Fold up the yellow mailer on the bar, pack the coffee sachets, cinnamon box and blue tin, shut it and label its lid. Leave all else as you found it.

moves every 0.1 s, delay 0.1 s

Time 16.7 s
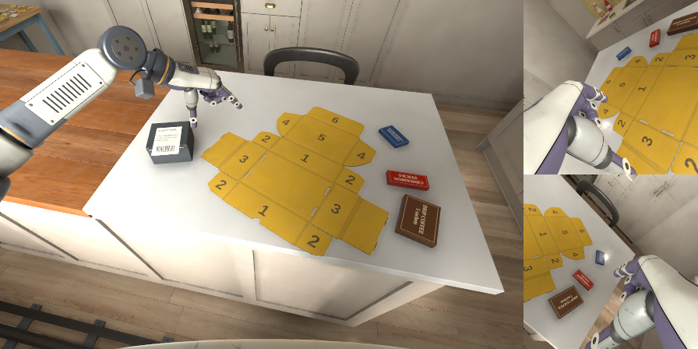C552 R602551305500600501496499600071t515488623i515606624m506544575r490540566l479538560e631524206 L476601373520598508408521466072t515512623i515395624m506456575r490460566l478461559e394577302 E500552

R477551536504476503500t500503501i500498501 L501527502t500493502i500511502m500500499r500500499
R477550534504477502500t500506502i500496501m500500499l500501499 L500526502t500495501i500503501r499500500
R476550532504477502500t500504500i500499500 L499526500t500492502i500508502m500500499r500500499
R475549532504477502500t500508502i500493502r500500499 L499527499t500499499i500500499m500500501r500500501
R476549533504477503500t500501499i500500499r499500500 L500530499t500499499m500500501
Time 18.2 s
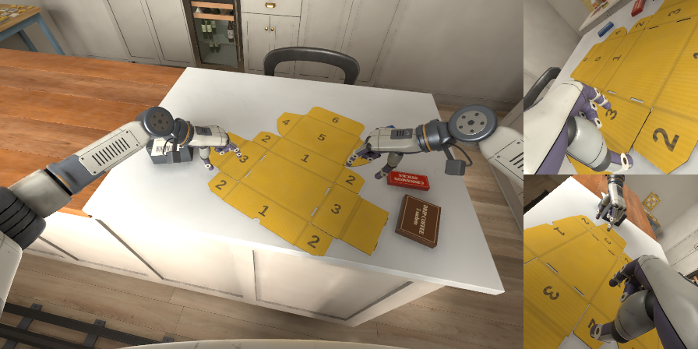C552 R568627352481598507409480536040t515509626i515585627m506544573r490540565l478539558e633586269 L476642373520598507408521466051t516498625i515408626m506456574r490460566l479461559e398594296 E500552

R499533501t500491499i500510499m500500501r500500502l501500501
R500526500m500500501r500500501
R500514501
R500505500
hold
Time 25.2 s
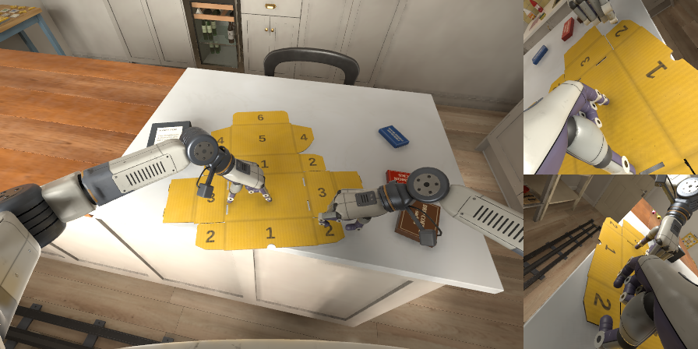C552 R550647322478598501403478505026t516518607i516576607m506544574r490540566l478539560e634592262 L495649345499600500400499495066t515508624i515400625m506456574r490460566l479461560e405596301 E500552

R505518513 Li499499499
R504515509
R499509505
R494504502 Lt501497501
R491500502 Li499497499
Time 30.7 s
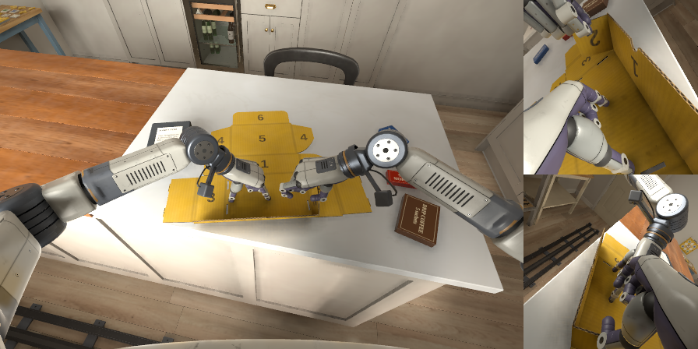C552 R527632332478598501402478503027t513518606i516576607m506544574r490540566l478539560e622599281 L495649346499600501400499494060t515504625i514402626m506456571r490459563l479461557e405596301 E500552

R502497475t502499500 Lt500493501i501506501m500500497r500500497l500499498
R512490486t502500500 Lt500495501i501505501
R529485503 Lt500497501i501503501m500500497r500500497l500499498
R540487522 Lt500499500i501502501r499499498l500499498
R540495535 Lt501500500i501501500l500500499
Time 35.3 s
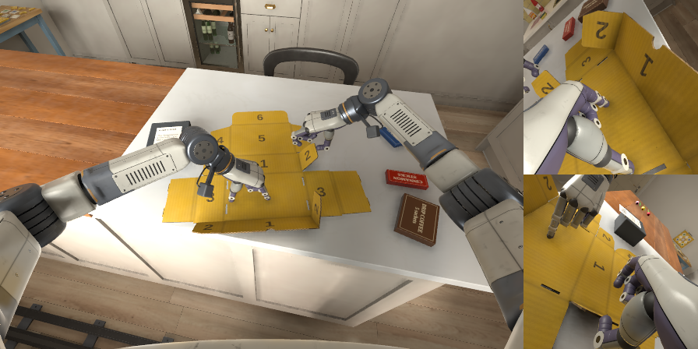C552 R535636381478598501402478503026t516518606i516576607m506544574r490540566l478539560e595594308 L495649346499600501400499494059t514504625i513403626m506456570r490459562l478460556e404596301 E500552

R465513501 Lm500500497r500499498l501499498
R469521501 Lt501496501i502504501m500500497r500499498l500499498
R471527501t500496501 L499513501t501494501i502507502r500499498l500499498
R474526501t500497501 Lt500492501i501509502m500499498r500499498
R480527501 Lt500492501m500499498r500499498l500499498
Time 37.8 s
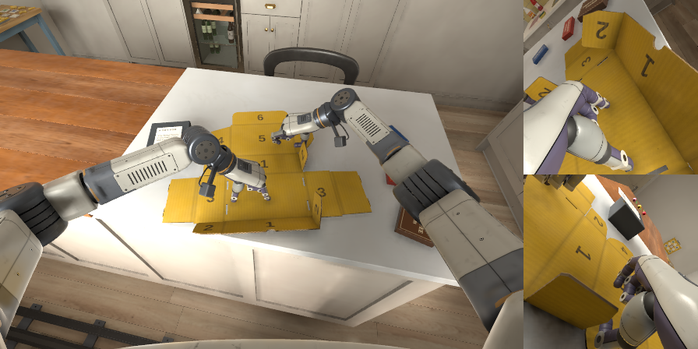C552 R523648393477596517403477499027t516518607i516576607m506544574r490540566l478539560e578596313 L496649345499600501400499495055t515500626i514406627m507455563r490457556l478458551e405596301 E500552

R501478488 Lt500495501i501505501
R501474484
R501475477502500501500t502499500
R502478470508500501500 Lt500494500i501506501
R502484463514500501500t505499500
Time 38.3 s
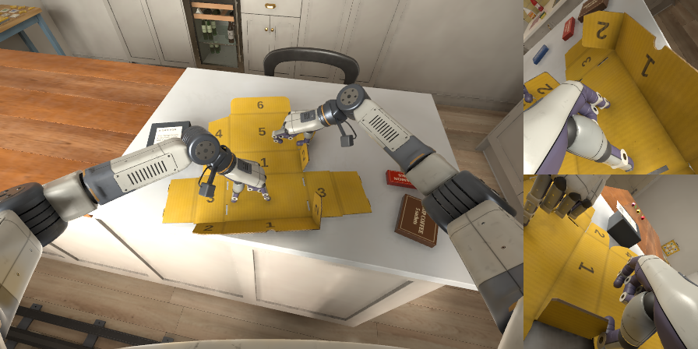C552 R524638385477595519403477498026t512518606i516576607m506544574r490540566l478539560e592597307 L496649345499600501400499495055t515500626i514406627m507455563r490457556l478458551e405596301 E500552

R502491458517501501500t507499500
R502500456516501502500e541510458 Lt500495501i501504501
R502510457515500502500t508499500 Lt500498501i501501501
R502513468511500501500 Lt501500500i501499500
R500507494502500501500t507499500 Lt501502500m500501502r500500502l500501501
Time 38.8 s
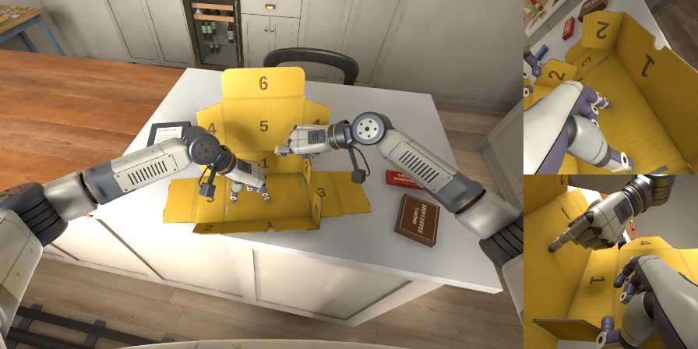C552 R525633367475586544403477492026t514518606i516576607m506544574r490540566l478539560e612602290 L496649346499600501400499494055t515500626i514405627m507455563r490457556l478458551e405596301 E500552

R499499522493500501500 Lt501500500i501503501
R498497537487500500500 Lt501501500i502502501
R498501540485500500500t501499500 Lt501499500i502503501l501500501
R499505538485500500500 Lt500497500i501505501m500500499r500500499l501500500
R499505535487500500500t500499500 Lm500499499
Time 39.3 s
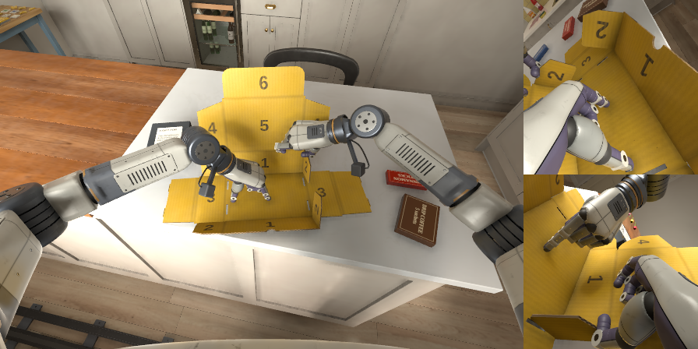C552 R524631373476590536403476494027t519518606i516576607m506544574r490540566l478539560e607600296 L496649345499600501400499494056t515500626i514403626m507456565r490457558l478459552e405596301 E500552

R499500531490500500500 Lt500498500i501504501l500499499
R507493524490501500500t499499500 Lt500501500i501502501
R529488513486501499500t498500500 Lt500502500i501501500m500500501r500500501l500500501
R548490500484500499500t498500500 Lt500503500i501499500m500501502r500501502l501501502
R557496489486500500500t498500500e523488494 Lm500501503r500501503l501501503
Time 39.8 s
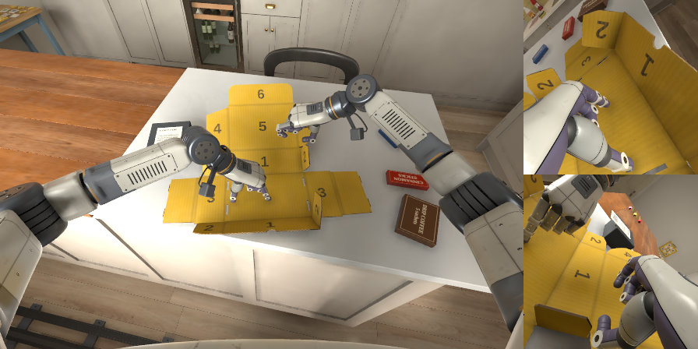C552 R528630383477596516403477499027t518517607i516576607m506544574r490540566l478539560e596594307 L496649345499600501400499494057t515501626i514404626m506455564r490457557l478458552e405596301 E500552

R554505480490500500500 Lt500499500i501501500m500501503
R550514474494500499500 Lt500495500i501506501m500500501r499500500l500500501
R547520469 Lt500493501i501508502m500499498r499499498l500499498
R545523467 Lt500496501i501506502m500500497
R543524467 Lt500498501i501503501m500500497r500499498
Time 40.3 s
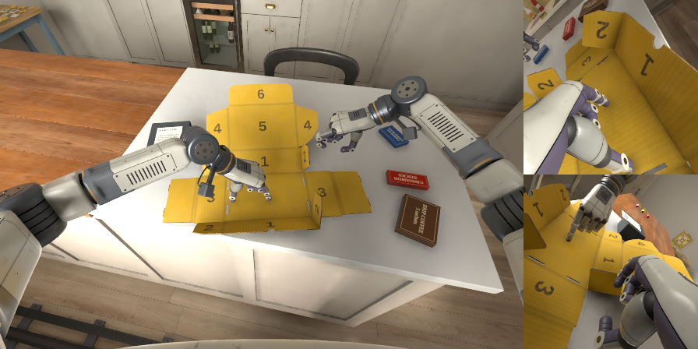C552 R555632371478597501403478503027t516517606i516576607m506544574r490540566l478539560e611593297 L495649345499600501400499495058t515502625i514402626m506456567r490458559l478459554e405596301 E500552

R539528466 Lt500499500i501502500m500500499r500500499
R532530467e525502465 Lt500497501i501503501m500500501
R520528472e518501472 Lt500493501i501508502m500499500
R511522481 Li501507501r500500499l500500499
R504513492 Lt500492501i501508502m500499498
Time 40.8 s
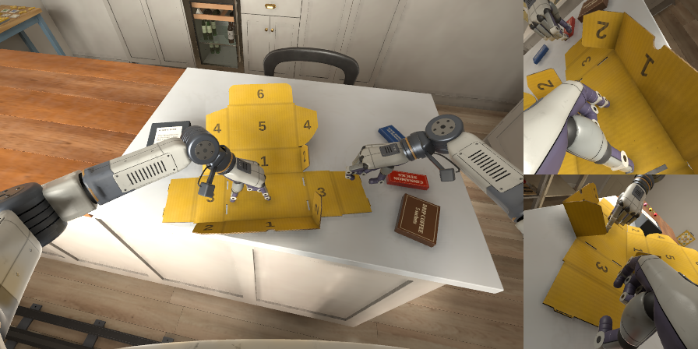C552 R572645354478597501403478503027t516517606i516576607m506544574r490540566l478539560e624595279 L495649345499600501400499494057t515502626i514404626m506456565r490457558l478459552e405596301 E500552

Lt501493501r500499498
Lt501497500i501505501
Lt501498500i501504501
R500502503 Lt500499500i501503501
R499508502 Lt501500500i501502500m500501501r500501501l501500501
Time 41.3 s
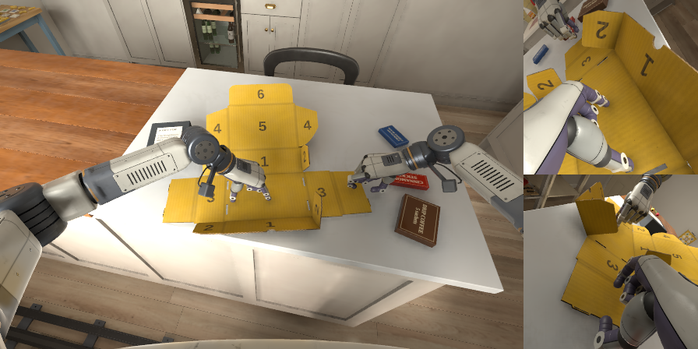C552 R573648351478598501403478503027t516517606i516576607m506544574r490540566l478539560e626595277 L496649345499600501400499495058t515501626i514403626m506455563r490457556l478459551e405596301 E500552

R498514500 Lt500502500i501500500m500501503r500501502l501501502
R498515500 Lt500503500i501499500m500501504r500501503l501501503
R498512501 Li501498500m500501504r500501503
R496507502 Lt500499500i501500500r500501503l500501502
R492504502 Lt501495500i501506501r500500501
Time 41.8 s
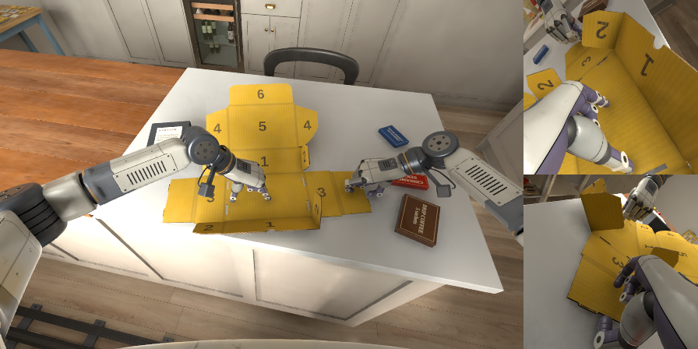C552 R572652351478598501403478503027t516517606i516576607m506544574r490540566l478539560e625597277 L495649345499600501400499495058t514502626i514403626m506456567r490458559l479460554e405596301 E500552

R491500502 Lt501493501i501508502m500499498r500499498l500499498
R494494501 Lt501494501i501506501m500500497l501499498
R494487501 Lt500497501i501502501m500500497r500499497l501499498
R493482501t501502499 Lt500499500i501500500m500500498
R489480501t501503499 Lt501500500i501498500m500499500r500501500
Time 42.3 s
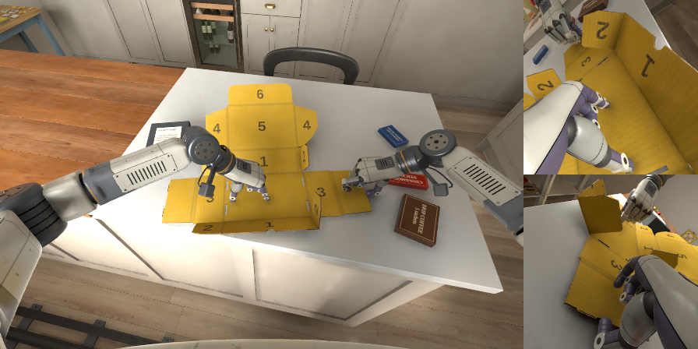C552 R569650350478598501402478503029t516515607i516576607m506544574r490540566l478539560e624597277 L495649345499600501400499495056t515502626i514406627m507456565r490458558l479459553e404596301 E500552

R486479501 Li501499500m500500501r500501501l500500501
R481479501t501504498 Lm500500502
R478481500t501505498 Lt500501500i501499500r500500501
R480487500t500505498 Lm500500502r500500502l500501501
R484494501e500497503 Lt500502500i501498500l500501502
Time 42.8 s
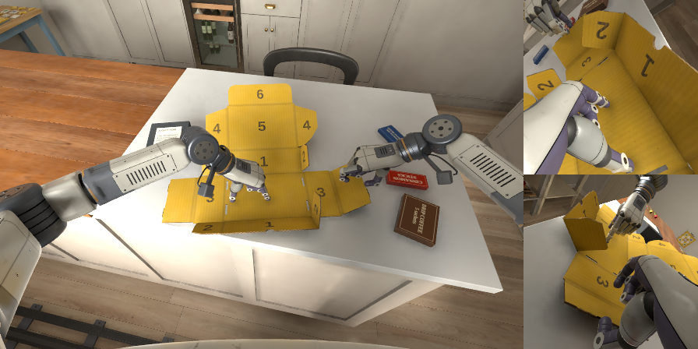C552 R564639351478598501402478503028t516517607i516576607m506544574r490540566l478539560e625594278 L495649345499600501400499494057t515502626i514404626m506456566r490458559l479459553e404596301 E500552

R497502502 Lt500501500i501500500
R511510503 Lt500499500i501502500
R521520503t500499500 Lt500496500i501505501m500500499r500500499l501499499
R523527503t500499501 Lt500494501i501507502m500500497r500499497l501499498
R520530503t500498501 Lt500495501i501505501
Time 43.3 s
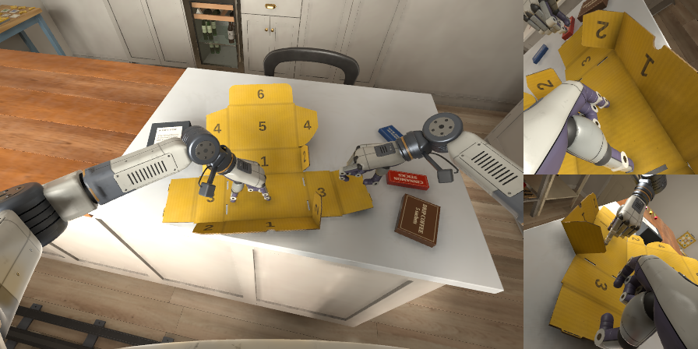C552 R566640350478598501402478503024t516520605i516576607m506544574r490540566l478539560e626593278 L496649345499600501400499494057t515502626i514404626m506456567r490458560l478460555e405596301 E500552

R513530503t500498501 Lt500497501i501503501m500500497r500499497l500500498
R504524503500500499500 Lm500499498l500499498
R496516503500500497500 Lt500499500i501503501m500499499
R488506502500500497500 Lt500496500i501507501
R483498501 Lt500494501i501508502
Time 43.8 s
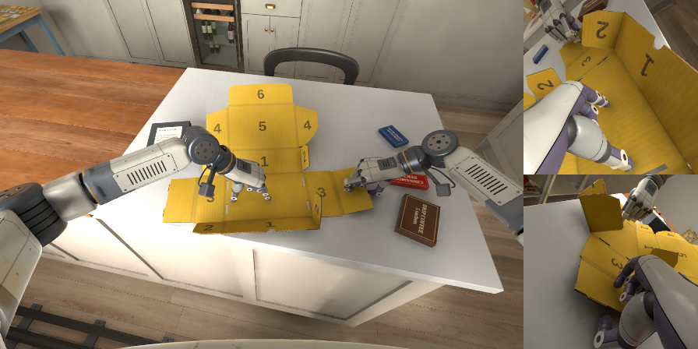C552 R571652351479598501402479503027t516518607i516576607m506544574r490540566l478539560e624597277 L495649345499600501400499494056t515500626i514403626m506455563r490457556l479458551e405596301 E500552

R483483501500500501500 Lt500495501i501507502
R485467502500500505500 Lt500498500i501505501
R481452501500500509500e506489501
R472445499500500511500e505489502 Lt500496500i501505501
R460446497500500513500e501495504 Lt501497501i501503501
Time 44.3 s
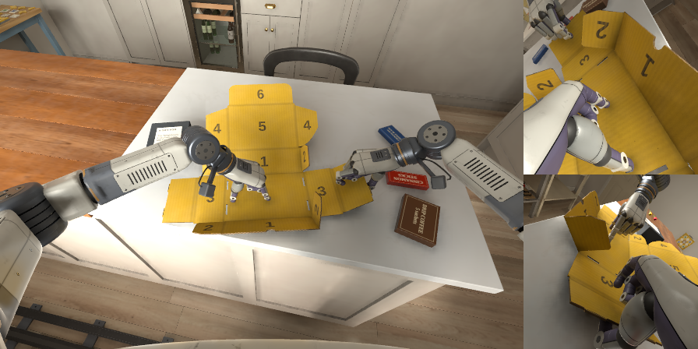C552 R562640350474597501403474503027t516518607i516576607m506544574r490540566l478539560e625595277 L496649345499600501400499494057t515502626i514405627m506455563r490457556l479458551e405596301 E500552

R450452496500500514500e495502507 Lt501499500i501500500
R442463496500500514500e488509511 Lt501500500i501499500m500501501r499501501l500501501
R437474496500500514500e483515512 Lt500499500i501501500m500501502r499501502
R435490496499500514500t500500499e477522512
R438504497500500513500e473526511 Lt500501500i501499500m500500502l501500501
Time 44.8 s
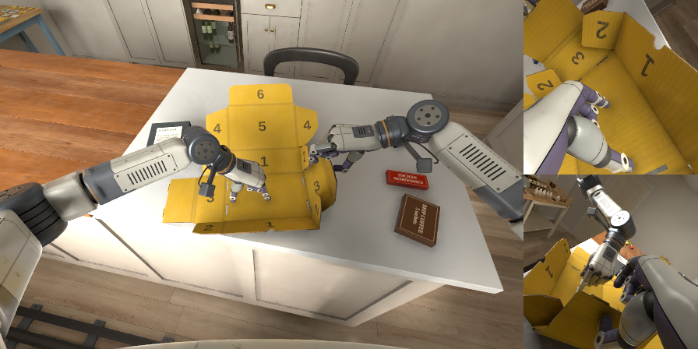C552 R536617347453588502412453502027t516517607i516576607m506544574r490540566l478539560e622597282 L496649345499600501400499495057t515501626i514404626m506456564r490458557l478459552e405596301 E500552

R452511499500500511500 Lt500502500m500500502r500500502l501500502
R470511501500500509500 Li501498500m500500502
R504501503500500503500 Lt500501500i501500500m500500502l500501502
R536489505500500498500 Lt500498500i501504501
R560488506500500494500 Lt500495501i501507502m500500498r500500498l500500499
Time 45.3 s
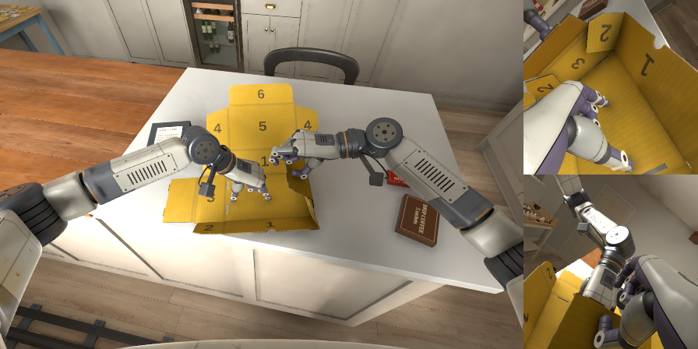C552 R517618345440580501420440502026t516518606i516576607m506544574r490540566l478539560e613606284 L496649345499600501400499494057t515501626i514403626m506456568r490458560l479459554e405596301 E500552

R570498506499500493500t500499500e529476483 Lt500494501i501508502m500500497l501499498
R573515507499500492500e525480481 Lt500495500i501507501m500500497r500499497l501499498
R571527507499500492500t499497502i499503502e519486483 Lt501494501i501508502m500500497l500499498
R562521509496501495500e512490490 L497508500m500499498r500499498
R551506513493503497500i499503502 L497501500499499503500t501495501i501506501
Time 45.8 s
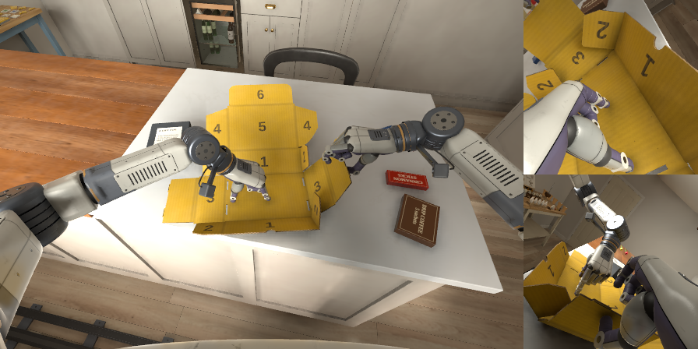C552 R550621348450586502414450503028t516517607i516576608m506544574r490540566l478539560e625597276 L496649345499600501400499494056t514501626i514405626m506456564r490457557l478459552e405596301 E500552

R540497517489506498500t500496504i500504504 L505494495496491509500t501499500i502504501m500500501r500500501l500500501
R532497519486507499500t500496504i500504505 L515489489493481515500t500507498i501497499m500501506r500502504l501501504
R526501520482508499500t500496506i500505507 L523487485490475519500t500513497i501490497m500502508r500502508l501502506
R521505522480509499500t500497504i500503504 L524487485489473519500m500500506r500501504l500501503
R516509525478511498500t500495508i500504507 L524489487488472518500t500508498i500493498m500500506r500500502l500500502
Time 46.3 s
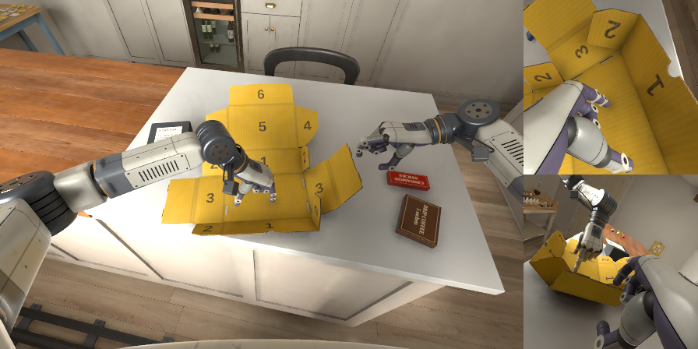C552 R571621354451587489414454521037t515511613i515583615m506544574r490540566l478539560e626593278 L500645340483598490405481474060t515504625i515402626m506457569r490459561l478460555e411593306 E500552

R512511526478512498500t500498505i500502504 L522492488488472517500t500502500i500499500r500500502l500500502
R508512525478512498500t500496507i500504507 L521494488489471512500t500503499i500498499
R505513524478511498500i500502504 L519496486491469507500i500499500r500500502e523500507
R501514521478511499500t501494504i500505503 L518498485494467501500l501500501
R497515520479511499500t500497502i500502501 L517499485496466498500t500498501i500501501r500501501
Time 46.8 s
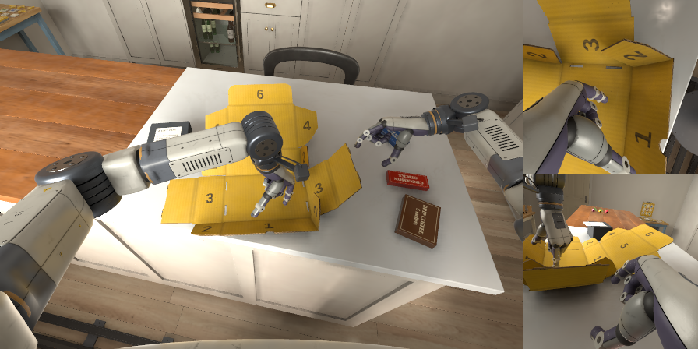C552 R576626366449579465420471553047t515505623i515590625m506544574r490540566l478539560e616591292 L510641332474587459436452440072t515512623i515395624m506457575r490459565l478460559e428591313 E500552

R493516518480510498500t501493501i500506501 L517500486497465496500t500499500i500501500l501501501
R490518516480509498500t499498500i500502500 L517501487498466495500t500497501i500503501
R486519514481510499500t499493500i500506500 L515503490501469494500
R483520513482509499500 L513504493504472493500
R487514508488506499500 L508503496504481495500
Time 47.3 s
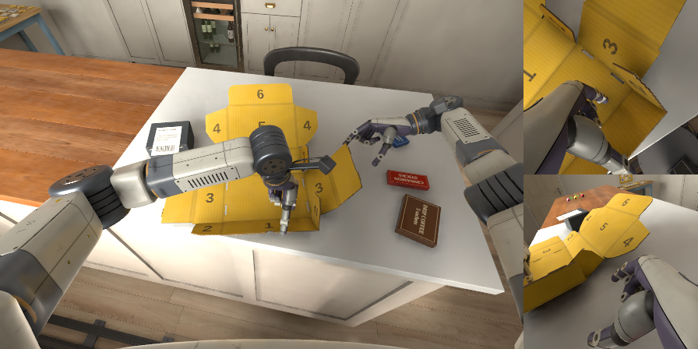C552 R572634374442564449431495572057t515498625i515597626m506544574r490540566l478539560e601588306 L520641325507586450475453415068t515509624i515397625m506457575r490460566l479461560e429598310 E500552

R493506503
hold
Re499504498
hold
Re498504498
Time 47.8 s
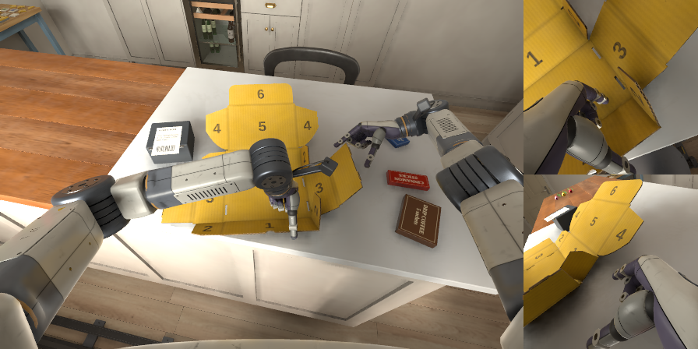C552 R569637376440559446435504576063t514494625i515600626m506544574r490540566l478539560e592586312 L523641325519587455488456411067t515509624i515398625m506457575r490460566l479461560e429601308 E500552

L500500500
Re496503499
R500500500
hold
R499501501499501499500t500498499i500502499e496502500 L501501500500499499500t500498500i500502500
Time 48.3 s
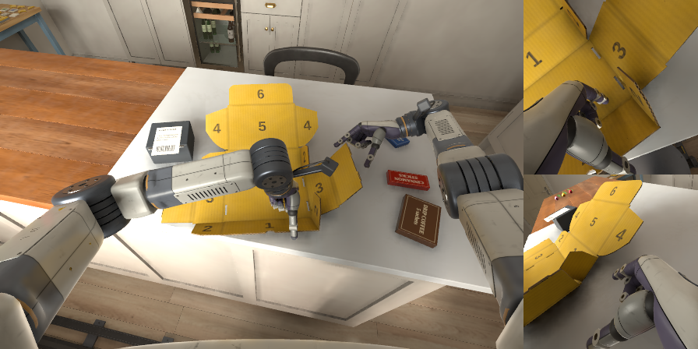C552 R569637376440558446435503576063t515494625i515600626m506544574r490540566l478539560e591588311 L523641325519587455488456411067t515509624i515398625m506457575r490460566l479461560e429601308 E500552

R488506503496503499500e489500505 L502503498505494498500t500494502i500506502m500500499l500500499
R476513505492504500500e483492509 L504505496510488496500t500498500i500501500l500499500
R469515504491504499500t501498500i500504499e480484514 L505506494512486496500e499512494
R472512504493503499500e485501505 L504506494513490497500t500502499
R476509504496502499500e490516496 L503505494514495499500m500500501
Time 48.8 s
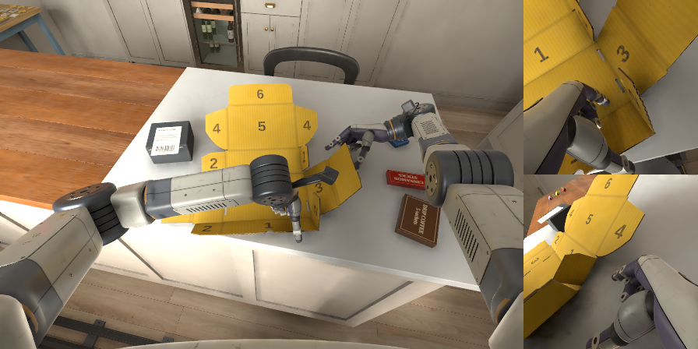C552 R561641377438554443439511578065t515491624i515599626m506544574r490540566l478539560e585585315 L525643324528590467498466406062t515505625i515401625m506457574r490460566l479461560e429604306 E500552

R486508502e495516493 L502504495510498500500t500501500l500501500
R494502501499501500500e498506498 L502502497505499500500
Re499501500
hold
hold
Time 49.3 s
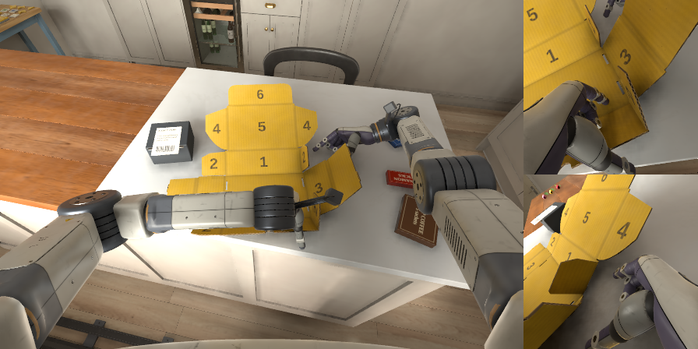C552 R554644378437552443441515579067t515491624i515602625m506544574r490540566l478539560e582590314 L526645323530594482503480402064t515507624i515400625m506457575r490460566l478461560e429606305 E500552

hold
hold
R491503498 L500502500
R480505497501500501500 L499505501
R473506494 L498507501499500500500
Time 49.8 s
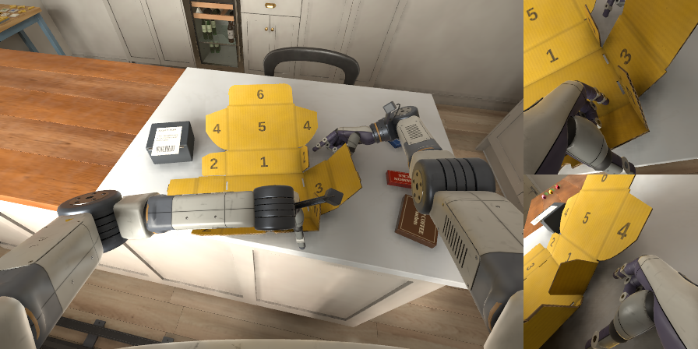C552 R553644378437552443441515579067t515491624i515602625m506544574r490540566l478539560e582593313 L526645323530594482503480402064t515507624i515400625m506457575r490460566l478461560e429606305 E500552

R474503494501500501500 L498506502t500498500i500502500
R478503495 L498506502498501500500t500494501i500506501m500500498r500499499l501500499
R483503497 L499506503497501500500t500494501i499507501m500500497r500500497l501500497
R491503499 L499505504496500500500t500494501i499507501m500500497r500500497
R497501500500500501500t500501500i500499500 L500505504495500500500m500500497r500500497l500500497
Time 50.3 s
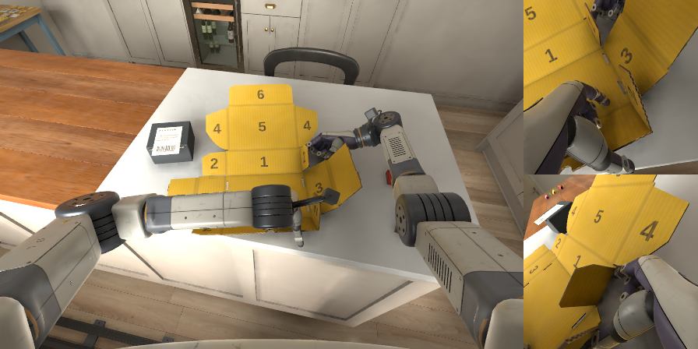C552 R542646376436552443440513579067t515491624i515602625m506544574r490540566l478539560e578606306 L525646324530593482502480402058t515502625i516403626m506457573r490460565l479461559e428606305 E500552

R499498499500502503500 L500505505490500500500t500497500i499505501m500500497r500500497l500499498
R499494496500505505500t500502501i500499501 L500504506485500500500t500497500m500500497l500499498
R500493495501505508500t500502500i501499500 L499504506483500500500i500504500m500500497r500499498
R500493494502503510500i501498501 L500504505483500500500t500497500l500499498
R499494493502503511500t500506501i501494501m500500499r500500499l500500499 L500506504482501500500t500496500m500499498r500499499
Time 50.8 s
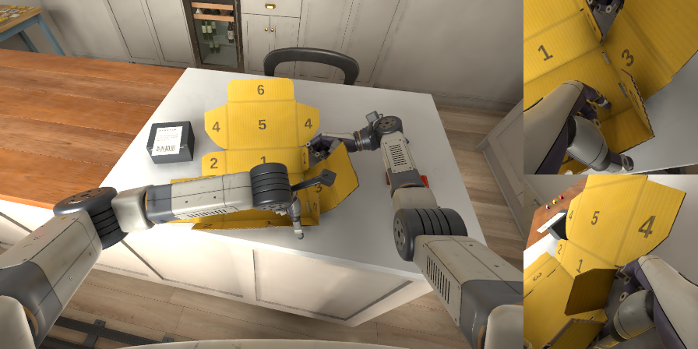C552 R540644374430548447444509582065t515492624i515601625m506544574r490540566l478539560e579612301 L525645327531590469502467406052t515500625i516409626m507456568r490460560l479460555e428605306 E500552

R498495491501505511500t500507502i500495501m500500497r500500497l501500497 L500507504482501500500t500495500i499503500r500499499
R497494489501507511500e501522476 L501507502482501499500t500494500i500503500
R497495488501508510500m500500497r500500497l501500497 L501507502482500499500
R497496487501509509500m500500497r500500497 L501507502483500500500
R497497486502509508500m500500497r500500497l500501498e498522469 L500506504485500500500
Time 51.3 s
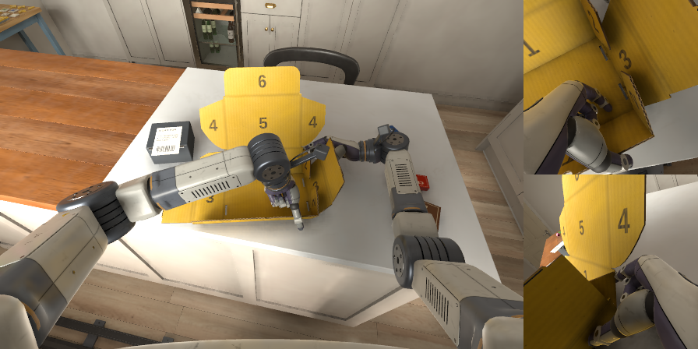C552 R539641369418536456451497587055t514499626i514595626m506544571r490540563l479539557e579621290 L525644329533579448501445417047t516497624i516416626m506455566r490458559l478459553e431603307 E500552

R497498484502508507500m500500497r500501498l500501498e501520468 L500505504487501500500
R498498484502506505500m500500497r500501498e502516471 L499503506491500500500i499496500
R499499488502503503500l500501499e501510481 L499497510504499499500i499494500m500501502r500500501l500500501e496494503
R499500493r500501499 L497490514519498499500t500500501i499489500m500501505r500500502
R498501495 L496486517528497498500t500502500i499489500m500501507r500503504l501501506
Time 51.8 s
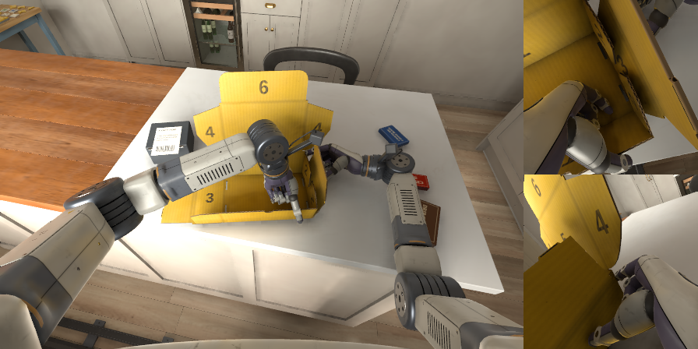C552 R537639363410529467463490592056t514499626i514598626m506544566r490541560l479540554e579630276 L525643332533572439500435424046t515498624i516418626m506456567r490458559l478459554e433602309 E500552

R498500496500499500500 L497486515530497498500t500504500i499491500m500500506r500503504
R499500496 L498486513531497498500t501503500r500501503l500501504
R500500496 L499486511531497498500t501505500i500494499
R500501497 L500486508531498497500t502503501i500496500r500499501
L500486504532499497500t502502500i500494499r500499501
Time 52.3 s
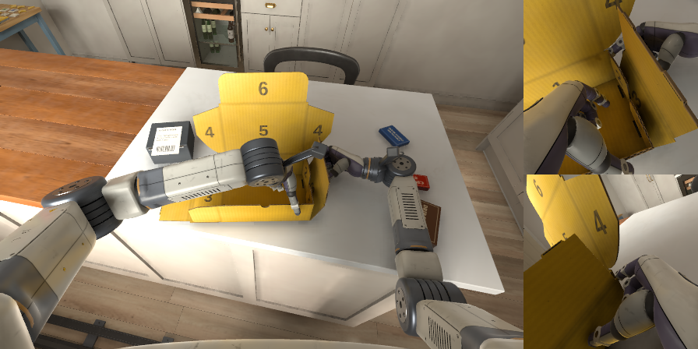C552 R537639361410529467463489592056t514499626i514598626m506544566r490542559l479541554e579631274 L524637341537591484503481402063t513508623i515403626m506457574r490461564l479461559e425601307 E500552

L499487500532499496500t503498501r500499501e489509490
R499501499 L498488498532500495500t503497501i501496499e488511487
L498489496532501494500r500500501e489514485
L499490494532502494500i500497499e490516483
L500491491532503495500t501495502e491515483
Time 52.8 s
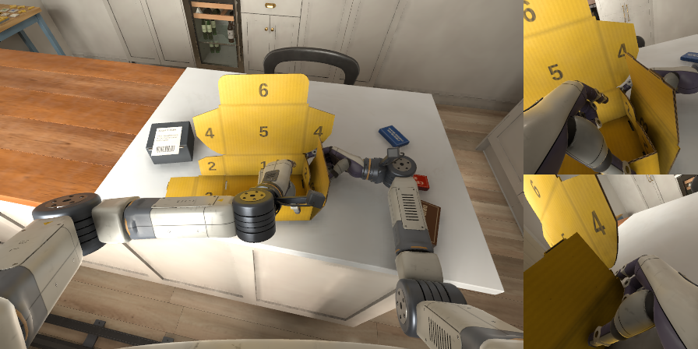C552 R538639360410529467463489592057t514499626i514598626m506544566r490542559l479541554e579631274 L523630342544583534504535407075t516516622i515396624m506456574r490460566l478461559e420606302 E500552

L500492489532504496500t501493502e492513484
L501494488532506497500t501492503e492510487
L502496487532508500500t500491503e493505492
L504497487532510504500t500491503e494500497
L506498487532511507500t499490502e496496502
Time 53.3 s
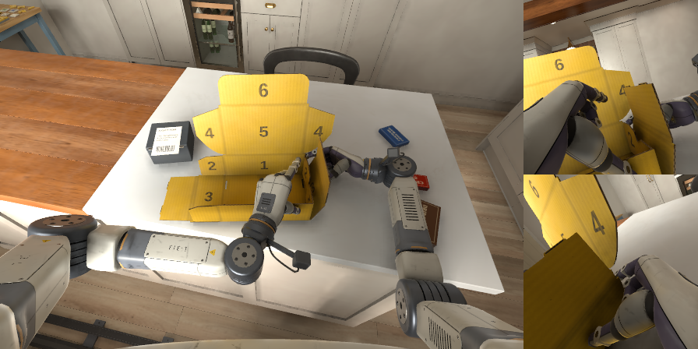C552 R538639360410529467463489592057t514499626i514598626m506544566r490542559l479541554e579631274 L524624337553552567500579438076t517516622i515394624m506456574r490460566l478461559e415611295 E500552

L507500487531509510500t499491502e500495505
L508502487530507513500
R498502498500503500500 L512503489526504521500t498494501
R496502497500507500500 L515503492522501526500
R495502496500509500500 L511502496514499519500
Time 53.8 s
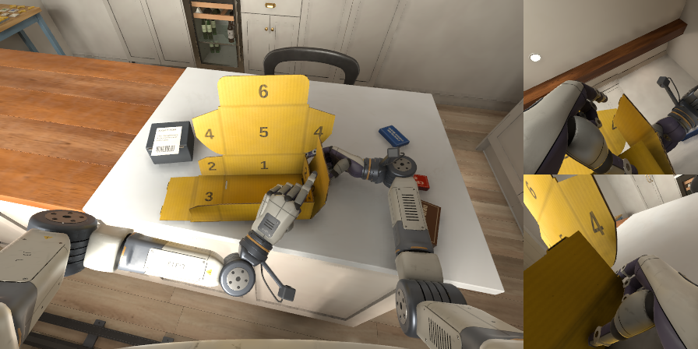C552 R537639360410529468464489593057t514499626i514598626m506544566r490542559l479541554e579631273 L528623330556528578474595485070t517510623i515394624m506456574r490460566l478461559e415609296 E500552

R496502496500509500500e500508480 Lt497498500
R497502497
hold
Lt498498500
L500500504
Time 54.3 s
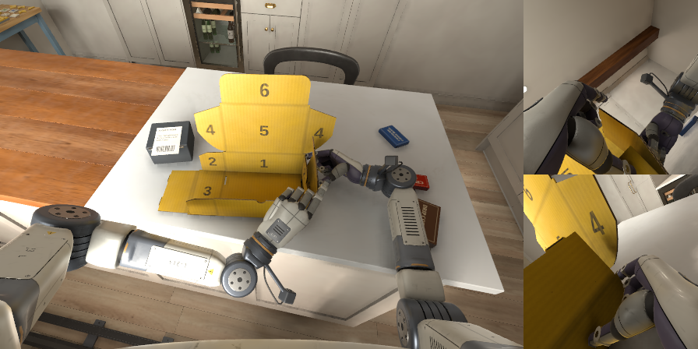C552 R536639360407528479475489596057t514499626i514598626m506544566r490542559l479541554e578634266 L530624328551527581458591496070t515510623i515394624m506456574r490460566l478461559e416608298 E500552

hold
hold
hold
hold
hold
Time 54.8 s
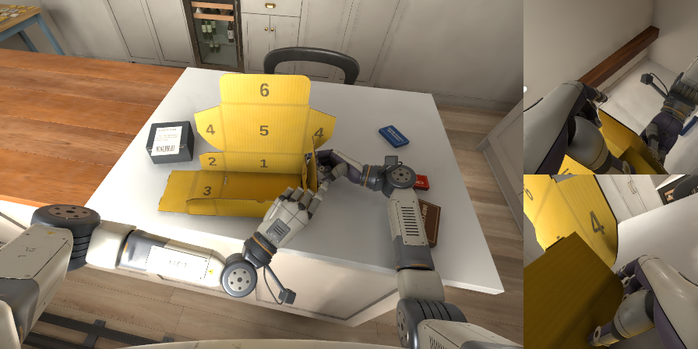C552 R536639360406528479475489596057t514499626i514598626m506544566r490542559l479541554e578634266 L530624328551527581458591496070t515510623i515394624m506456574r490460566l478461559e416608298 E500552

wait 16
L498500510489498497500t499496501i500501501e500497502
L496499516478496493500t499495501i500502501e497498501
L493500517474495488500e496501497
L491502515476494485500t498494501i500502501
L490503513479494483500i500503501
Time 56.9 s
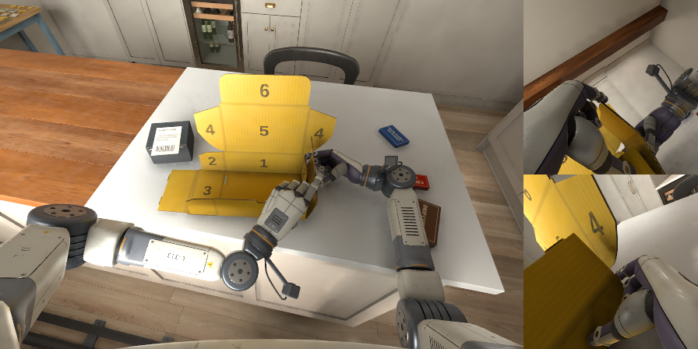C552 R536639360406528479475489596057t514499626i514598626m506544566r490542559l479541554e578634266 L529624332551542575467590472069t515509623i515395624m506456574r490460566l478461559e415608298 E500552

L490504512480494483500t499494503i500501500
L490505511480492484500t500489502i500503501m500500499r500500499l501500499e499509491
L491507510479490485500i500502501m500500497r500500497l501500497e503510492
L492509509479488487500i500502501e506511493
Rt500499500i501496501 L493509508478487490500t498495500m500500497r500500497l500500497e509510494
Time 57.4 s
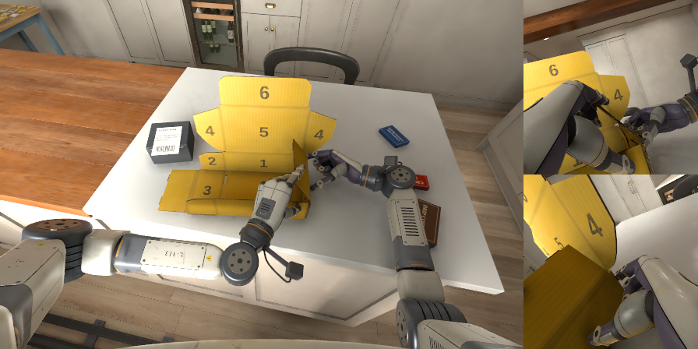C552 R536639360406528479475489596057t515499626i514598626m506544566r490542559l479541554e578634266 L525626337556552564498579438060t516502625i515400626m506456573r491460565l479461558e414612293 E500552

Rt501500500i501495501 L494510507476486493500m500500497r500500497e512509496
Rt500499500i501496501 L496510507475487496500t498493500i499502500m500500497l500499498e514508499
R500501501t500501500i501495501 L498512508473490501500m500500497r499499498e515503506
R500501502t500499500 L500514509471494506500l500499499e515496512
R499502503501499500500t500501500 L501516512470499509500t499495500i492505501m499499498r500499499l500499499e513489517
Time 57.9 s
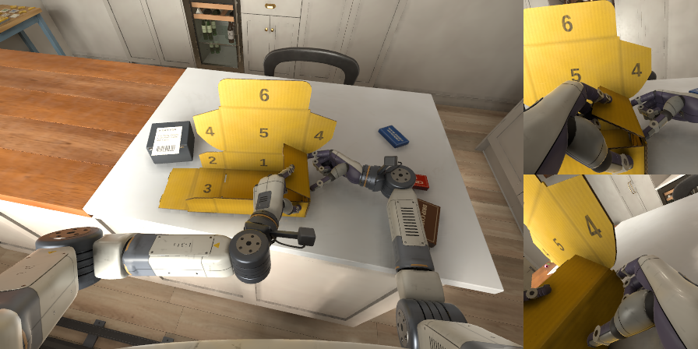C552 R536639360406528479475489596058t515499626i513601625m506544566r490542559l479541554e579634267 L522629339552568551521548415055t516498625i523399626m507457568r490460561l479460555e419616293 E500552

R499502503t500499500 L503516513469502510500e511485520
Rt500501500 L505510511471507507500
R499501500t500499500 L505507507474511504500
Rt500501500 L505507505477514501500
R499501500500499499500 L506507505480516499500
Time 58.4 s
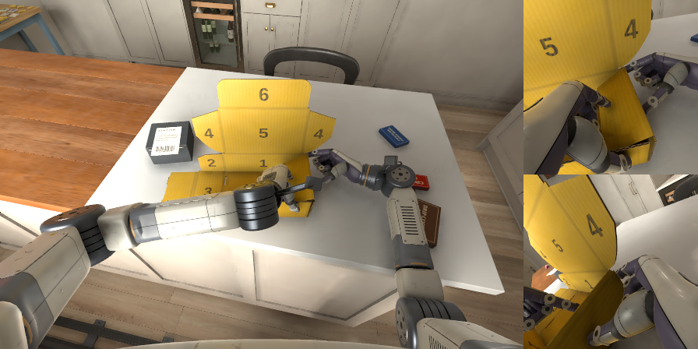C552 R536639360406528479475488596058t515499626i514600625m506544566r490542559l479541554e578634267 L523636341545589510511506401053t514497624i516404627m506456566r490459560l479459554e422609300 E500552

Ri501494502 L507506504483516498500t501495500i500502500r499499499
L507505502485516498500
R499501500500499500500 L508505500487516497500
L508505498489516497500
L508504498491516497500e504491508
